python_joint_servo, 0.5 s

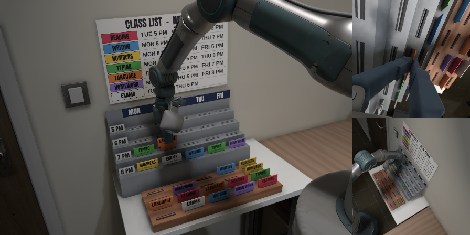R joints -4 60 72 -1 45 -75, 721 47 134, 4 -1 -100, -99 17 -5, 2. Torso joints 383. Camera -75 431 591, 81 -43 -39, -49 -87 -7
arm.servo_j([-0.074, 1.054, 1.249, -0.025, 0.791, -1.313])
arm.gripper.move(0.002)
torso.move(0.383)

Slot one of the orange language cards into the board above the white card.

arm.servo_j([-0.074, 1.080, 1.240, -0.026, 0.776, -1.313])
arm.gripper.move(0.000)
